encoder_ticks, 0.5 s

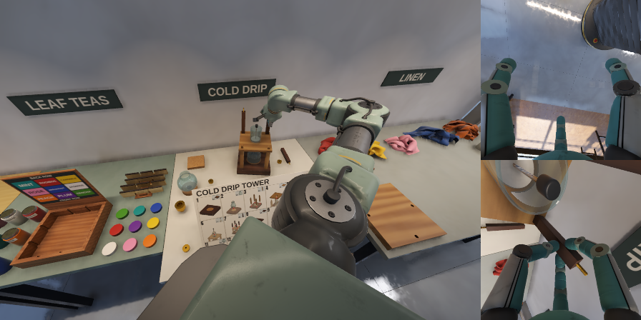R joints 95 101 -99 93 71 -72 84, 358 -788 278, 35 -59 -73, 36 -63 69, 14, tips 0 -12 145, 15 8 146, -15 8 146. L joints 110 26 68 127 33 109 79, 95 538 374, 0 0 -100, 0 -100 0, 142, tips 0 82 147, 71 -41 147, -71 -41 147. Torso joints 416. Base. Head -57 43. Camera 69 -71 696, 40 -61 -69, -84 -55 0
3127,3195,921,3107,2854,1226,3000,14,0,-12,145,15,8,146,-15,8,146,3300,2339,2816,3489,2419,3288,2949,142,0,82,147,71,-41,147,-71,-41,147,416,0,0,2048,1402,2540

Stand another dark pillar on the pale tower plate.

3125,3194,918,3107,2850,1232,3003,20,0,-15,145,18,10,146,-18,10,146,3300,2339,2816,3489,2419,3288,2950,142,0,82,147,71,-41,147,-71,-41,147,416,0,0,2048,1403,2540
